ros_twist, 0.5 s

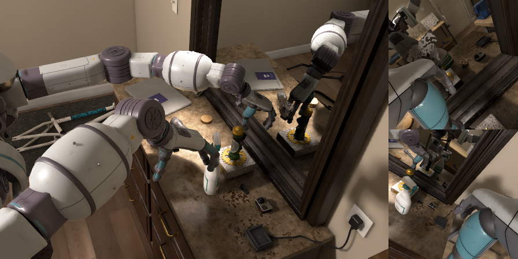R 578 -384 1324, 0 0 -100, 100 0 0, 119, tips 21 -14 152, 30 130 154, 6 130 155. L 1011 -80 1106, 2 1 -100, -98 18 -2, 61, tips 19 -18 153, 29 -100 154, 6 -100 154. Base. Camera 314 -1003 2052, 32 68 -66, 92 -38 5

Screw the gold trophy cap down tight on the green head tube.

right_twist: {linear: {x: 0.000, y: 0.000, z: 0.000}, angular: {x: 0.00, y: 0.00, z: 0.00}}
right_gripper: {position: 0.119}
right_thumb: {thumb_x: 0.000, thumb_y: 0.000, thumb_z: 0.000}
right_index: {index_x: 0.000, index_y: 0.000, index_z: 0.000}
right_middle: {middle_x: 0.000, middle_y: 0.000, middle_z: 0.000}
left_twist: {linear: {x: -0.087, y: -0.022, z: -0.002}, angular: {x: 0.00, y: 0.00, z: 0.00}}
left_gripper: {position: 0.066}
left_thumb: {thumb_x: 0.003, thumb_y: 0.006, thumb_z: 0.001}
left_index: {index_x: 0.000, index_y: 0.000, index_z: 0.000}
left_middle: {middle_x: 0.000, middle_y: 0.000, middle_z: 0.000}
cmd_vel: {linear: {x: 0.000, y: 0.000}, angular: {z: 0.000}}
